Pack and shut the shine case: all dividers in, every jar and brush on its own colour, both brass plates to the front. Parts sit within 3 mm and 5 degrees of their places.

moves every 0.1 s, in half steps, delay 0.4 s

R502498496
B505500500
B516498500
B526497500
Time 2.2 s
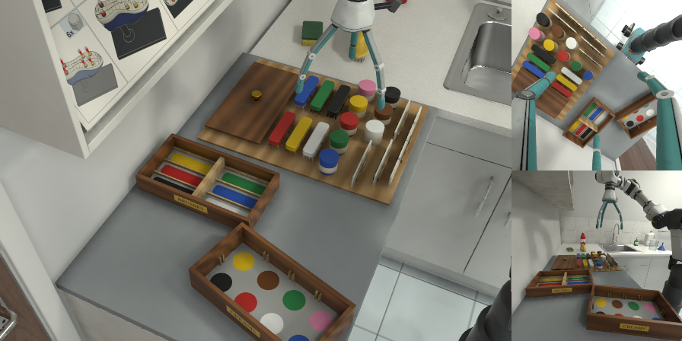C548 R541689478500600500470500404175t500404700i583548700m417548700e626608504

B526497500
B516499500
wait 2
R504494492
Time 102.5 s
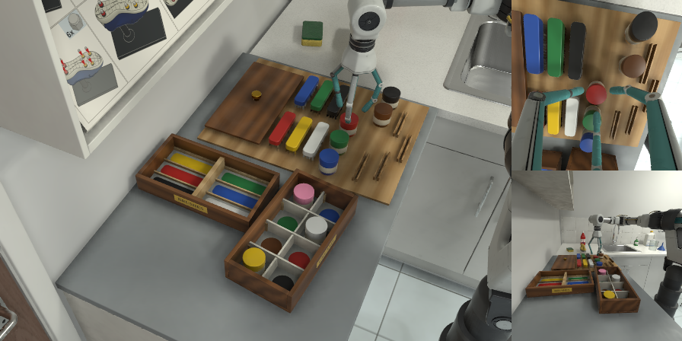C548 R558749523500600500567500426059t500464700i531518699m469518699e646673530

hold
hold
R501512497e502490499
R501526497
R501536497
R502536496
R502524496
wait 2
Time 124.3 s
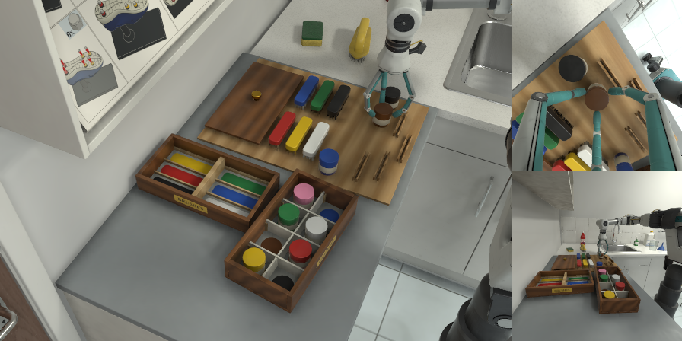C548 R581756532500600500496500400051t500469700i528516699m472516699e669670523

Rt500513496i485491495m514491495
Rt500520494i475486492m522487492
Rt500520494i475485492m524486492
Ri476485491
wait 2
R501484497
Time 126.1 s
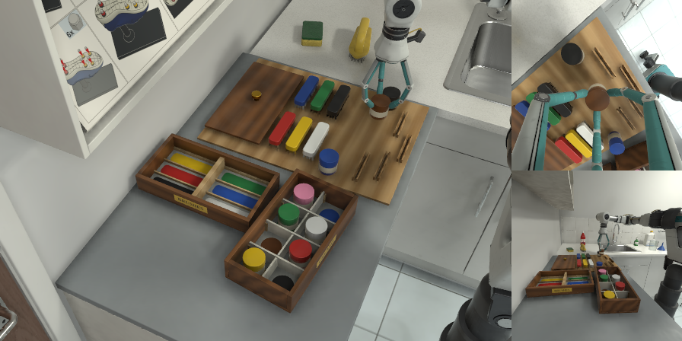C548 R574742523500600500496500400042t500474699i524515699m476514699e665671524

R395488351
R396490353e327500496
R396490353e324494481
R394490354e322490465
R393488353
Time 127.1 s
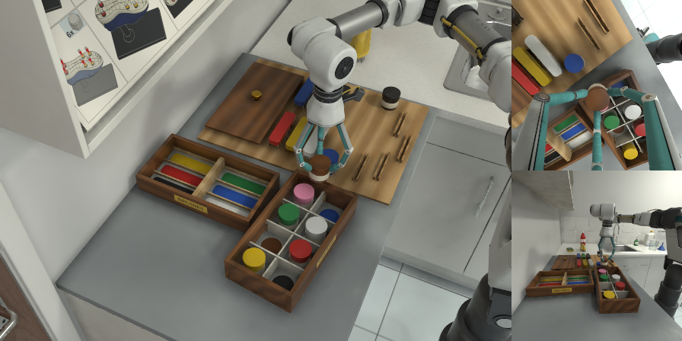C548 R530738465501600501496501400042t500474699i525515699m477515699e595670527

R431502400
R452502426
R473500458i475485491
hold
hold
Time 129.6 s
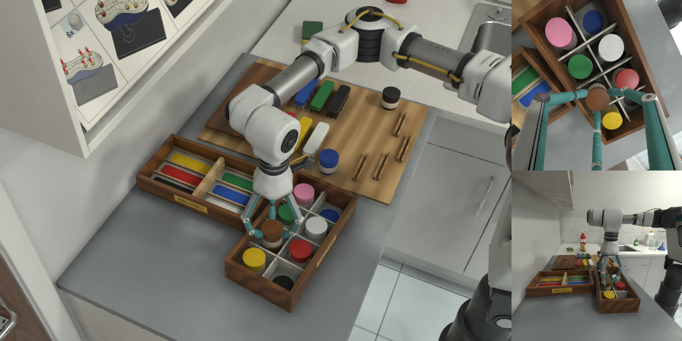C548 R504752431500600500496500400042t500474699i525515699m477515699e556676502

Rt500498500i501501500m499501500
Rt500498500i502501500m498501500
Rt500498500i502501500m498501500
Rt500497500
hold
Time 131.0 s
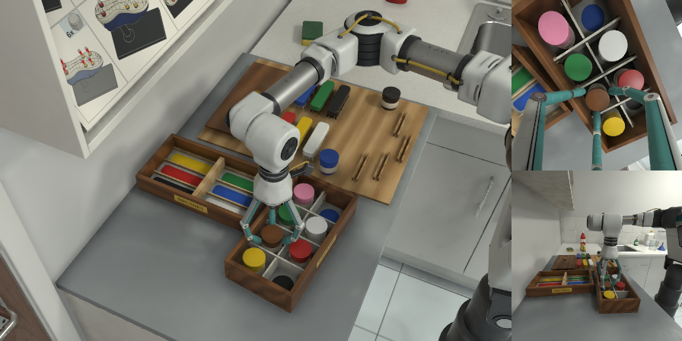C548 R504755431500600500496500400053t500468699i528517699m472517699e556679502

R561462577500464500500
R578480606500452500500
R592496626500444500500
R598502631502442499500e647496593
R601504632502440499500e657492583
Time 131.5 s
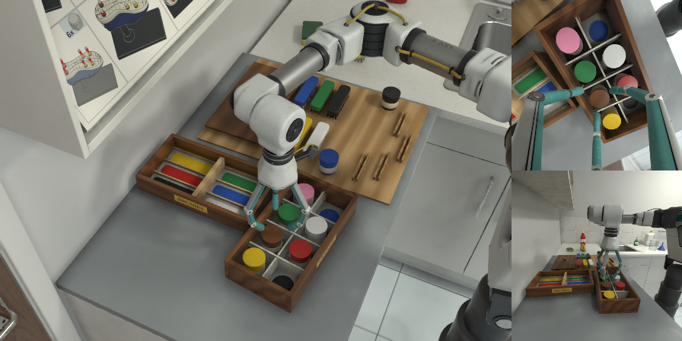C548 R507746435500600500502500400059t500464699i531518699m469518699e559675505

R600504630502440499500
R600504630502440499500
R598504631502438499500
R598502631502438499500
R598502631502438499500
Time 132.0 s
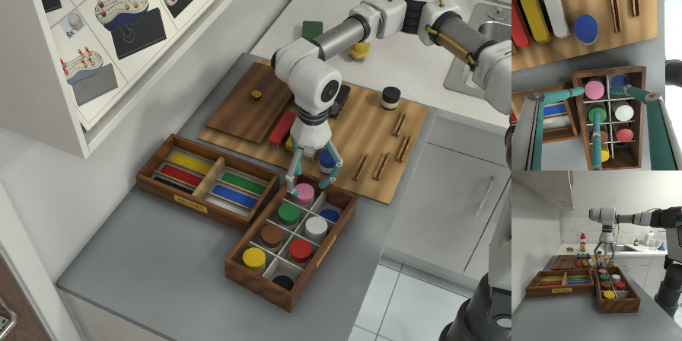C548 R526745461499600500541500409059t500464699i531518699m469518699e585673523

R600504630502440499500
R601504632502440499500
R599504633502440499500
R599504633502438499500
R599502633502438499500e637490469
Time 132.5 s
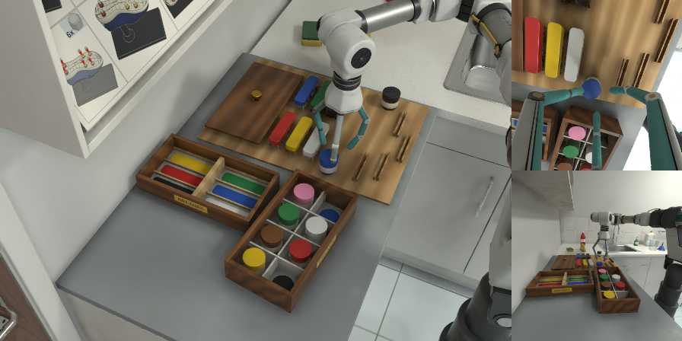C548 R546747489499600500576501435059t500464699i531518699m469518699e620672532

R599502633502438499500e623494466
R599504633502438499500e608496462
R598502631500440500500e593498462
R591504622500444500500
R582502608503450501500
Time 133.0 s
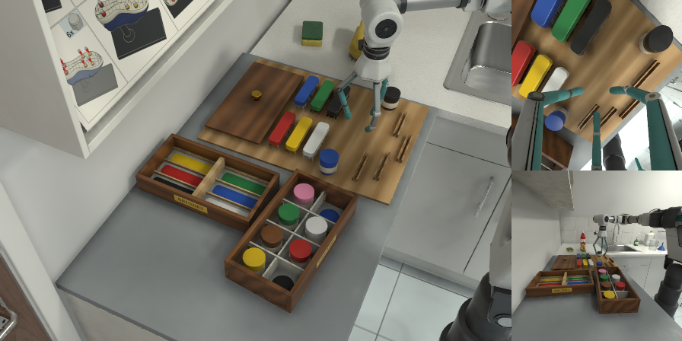C548 R566748517500600500596500472059t500464699i531518699m469518699e652670529

R565502584503460501500
R547500560503470501500
R527498532
hold
hold
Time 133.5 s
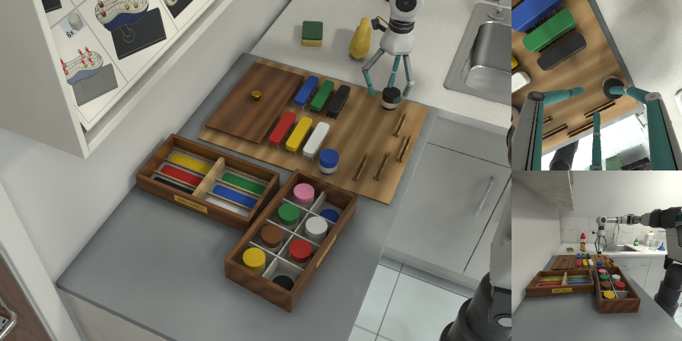C548 R585749543500600499599500511059t500464699i531518699m469518699e670669522

hold
hold
hold
hold
hold
R499496498
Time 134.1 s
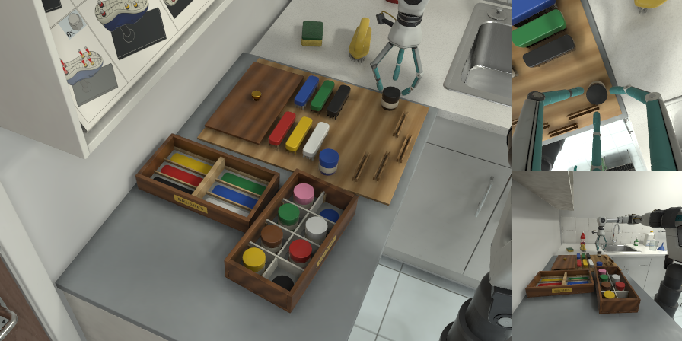C548 R589749549500600500598500521059t500464699i531518699m469518699e674668520

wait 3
R501512497500498500500
R502526496
R502536496
R502536496
R502524496
hold
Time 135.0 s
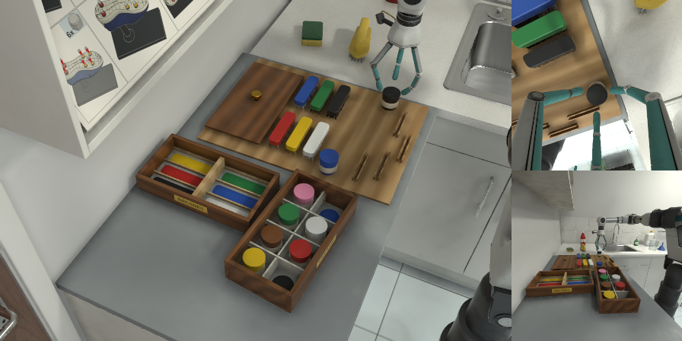C548 R589750549500600500598500521059t500464699i531518699m469518699e674668520

hold
Rt500502500i498499500m502499500
Rt500504500i496498500m504498500
Rt500504500
Rt500504500i496498500m504498500
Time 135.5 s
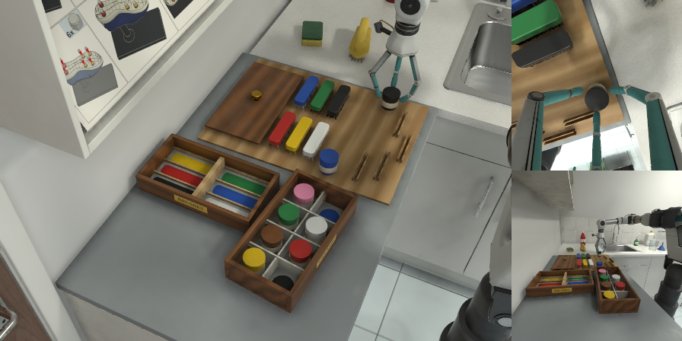C548 R589756549500600500598500522059t500464699i531518699m469518699e673668520

Rt500504500i496498500m504498500
Rt500504500i496498500
Rt500504500i500500501m503498500
Ri495497499m504497499
Rt500510497i486491495m514492496
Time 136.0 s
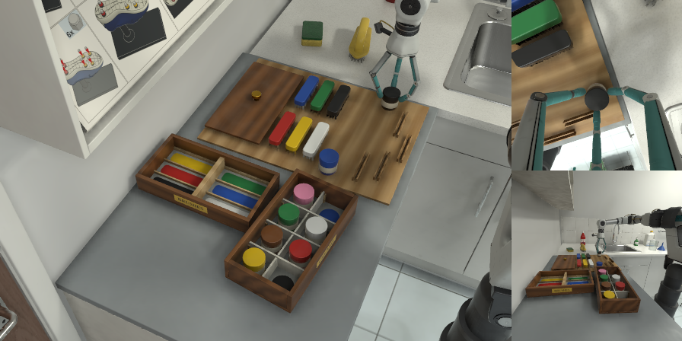C548 R589756549500600500598500522049t500469699i527515699m474515699e673668520

Rt500517495i476486492m522487493
Rt500519494i475486491m524486491
Rt500518495i476486492m524487492
hold
Ri476485492
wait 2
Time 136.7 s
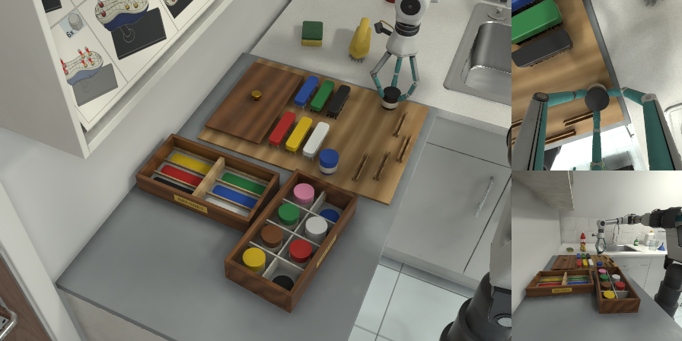C548 R589756549500600500598500522042t500473698i524515699m476513699e673668520

R501484497
R501468497
R501450497
R497440492e500508500
R488434472500494500500e494506502
R472436446500484500500e487504506
R452452409499472498500e476502514
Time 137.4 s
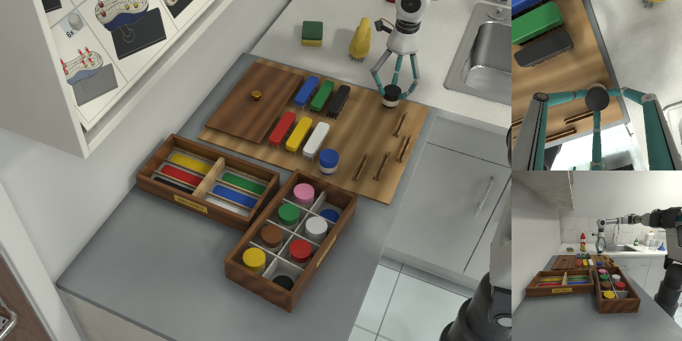C548 R589754549500600500598500522042t500473698i524515699m477514699e674668520

R435470377500462500500e459504521
R424484358500456500500
R420488349500454500500
R419490347500454500500
R418492345499452498500
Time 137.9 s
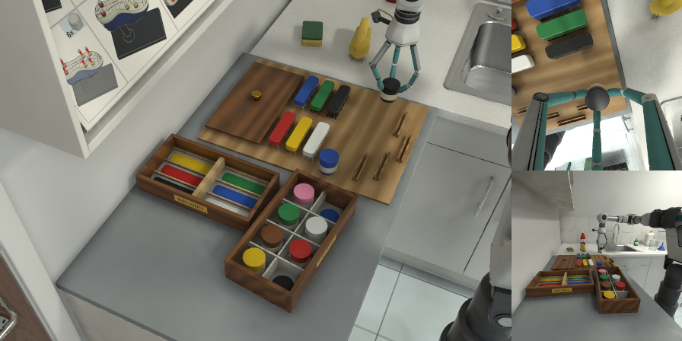C548 R584742539500600500595500531042t500473698i524515699m477514699e673669521

R418492345499452498500
R418492345499452498500t500516496m525488492
R420492346498452501500
R420492346498452501500e344504513
R420492346498454501500
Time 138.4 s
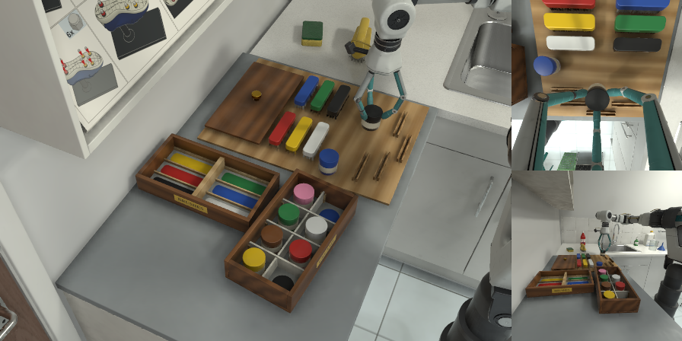C548 R567741509500600501580500561042t500473698i524515699m477514699e656669528

R420490346500454500500i474486492m523487492
R420492346500454500500
R420490346498452501500e324500456
R420492346498452501500e328496441
R420492346498452501500
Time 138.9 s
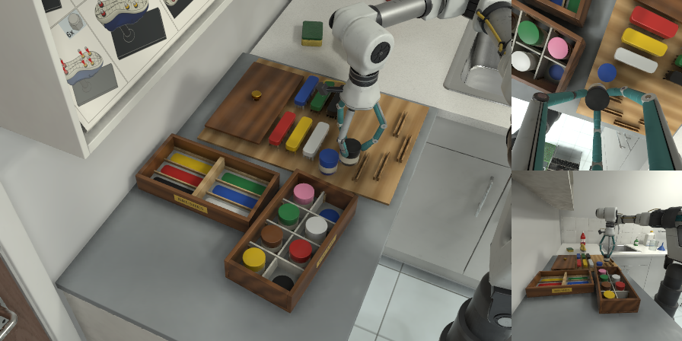C548 R550740478500600500555499584042t500473698i525514699m477514699e623671532

R420492346498454501500
R420492346498454501500
R420494346498452501500
R421496348499452503500
R425500357499456503500
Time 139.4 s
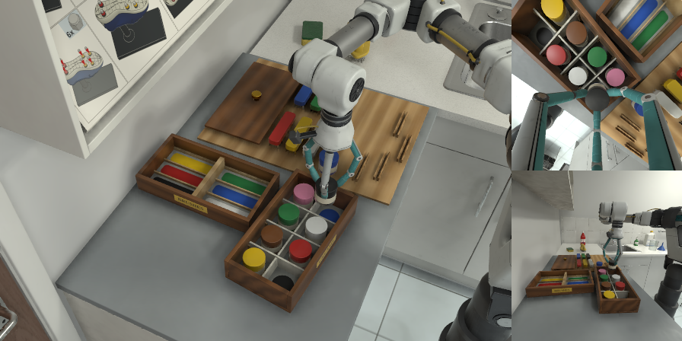C548 R533738447501600500524499597042t500473698i525515699m477514699e583671522

R435502370499460503500
R449502399498470501500
R464500427498478501500
R480500458
hold
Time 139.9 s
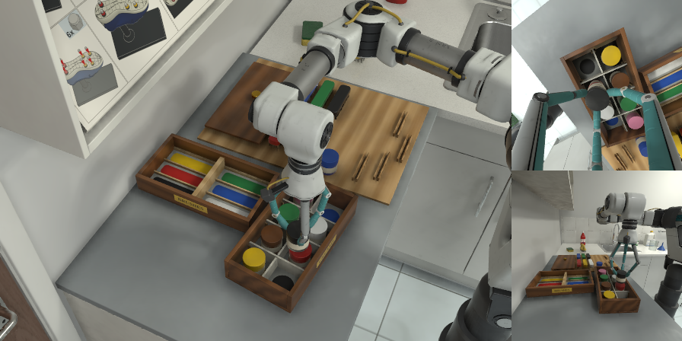C548 R516738417501600501491500600042t500473698i525515699m477514699e554671499

R499498491i474487491m524487492
hold
hold
R501514497e501500502
R501530497501500502500e501510502
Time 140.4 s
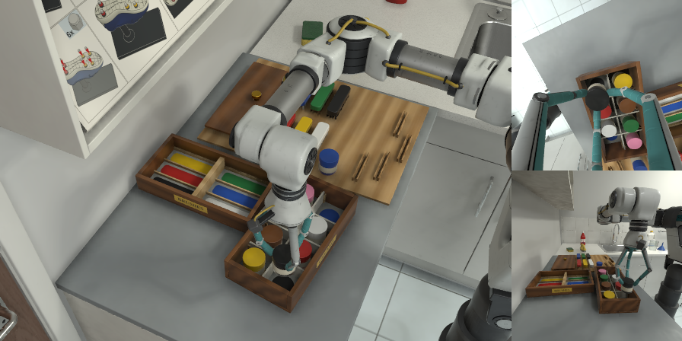C548 R510739405500600500479500598042t500473698i525515699m477514699e544672487

R501550497e502522503
R501560497
R502564496
R502562496
R502550496
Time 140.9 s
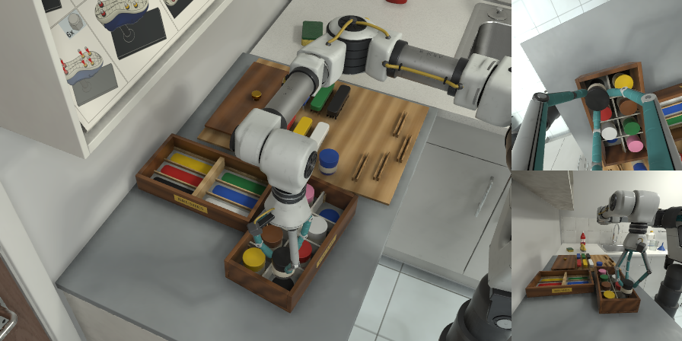C548 R509742405500600500479500598042t500473698i524515699m477514699e544672487

R502536499t500512497i481489494m519491494
R502520499t500504499i493496498m506497498
Rt500499500i500501500m499500500
Rt500499500i501501500m499500500
Rt500498500i501501500m499501500
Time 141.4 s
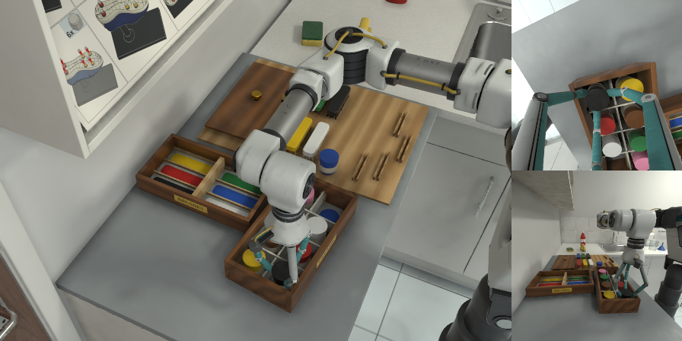C548 R509754405500600500479500598042t500473698i524515699m477514699e544678486

Rt500498500i502501500m499501500
Rm499501500
hold
Rt500499500i501500500m498501500
Rt500498501
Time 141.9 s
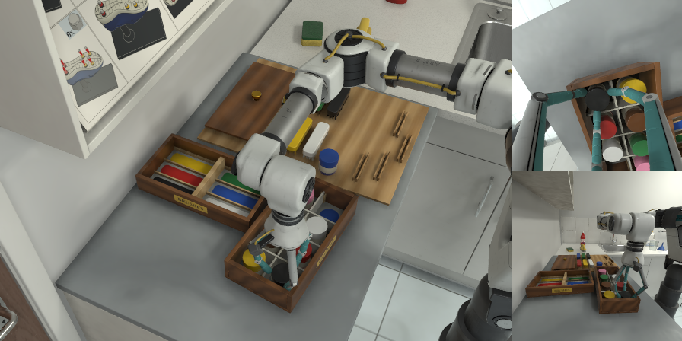C548 R509756405500600500479500598049t500470699i527517699m474515699e544680486

hold
Rm499500500
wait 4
R503500498
hold
hold
Rt500499500
hold
hold
R502488496
R502476496
R502462496
R503454501500498500500t500497500i503501500m497502500
R510446522500492500500
R521446551500486500500
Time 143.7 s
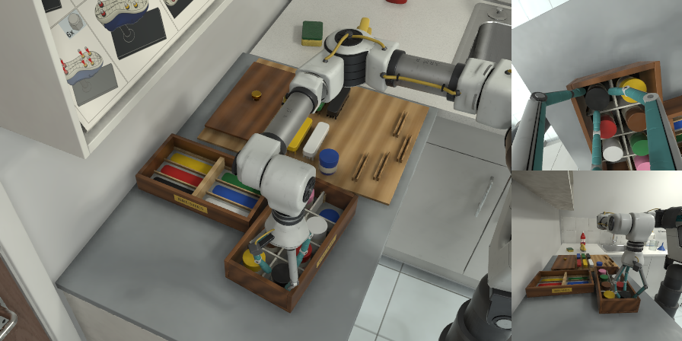C548 R510756405500600500479500598053t500467699i528517699m472516699e545680487

R535462590500476500500
R546482623500468500500
R553498643502462499500
R559504652502458499500
R559506652502458499500
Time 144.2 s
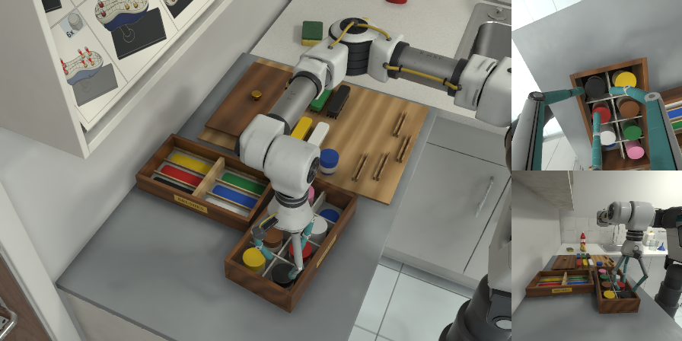C548 R512746410499600500474500597058t500464699i531518699m469518699e546675490

R559506652502458499500
R559506652502458499500e650496591
R559508652502458499500e654492578
R559508652502458499500
R559508649502458499500
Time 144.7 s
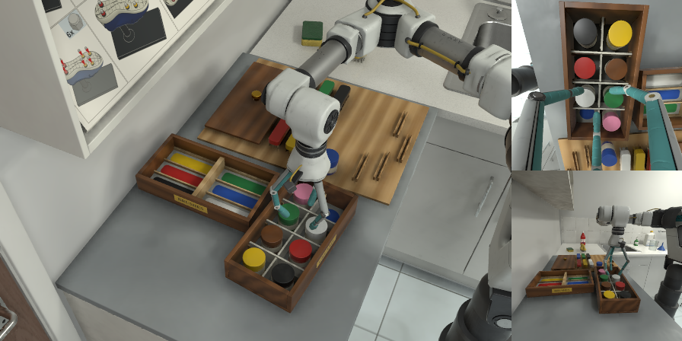C548 R522746440499600500449500586059t500464699i531518699m469518699e568674513

R555506639502462499500
R549506624502466499500
R537504596502474499500
R527504567502480499500
R516500537
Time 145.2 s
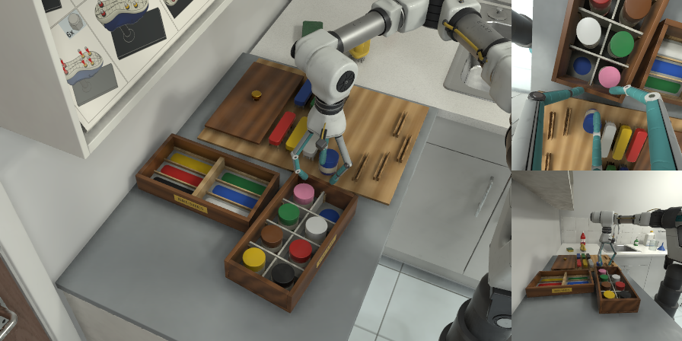C548 R534748472499600500426500567059t500464699i531518699m469518699e599674528

hold
hold
R502498499
hold
R501498497
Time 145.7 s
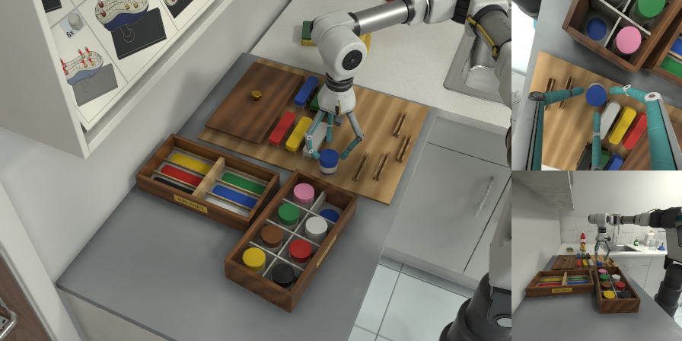C548 R541749489500600500416500554059t500464699i531518699m469518699e617673532

R501506497
R501520497
R501532497
R503536498
R503530498
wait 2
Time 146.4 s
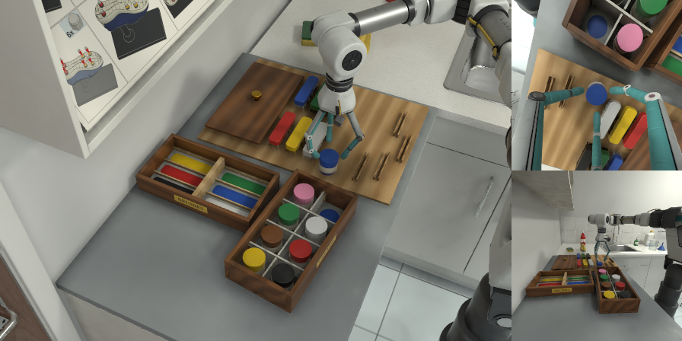C548 R541751489500600500416500554059t500464699i531518699m469518699e618674532

hold
Rt500505500i496498500m504498500
hold
Rt500505500i496498500m504498500
Rt500505500i496497500m504498500
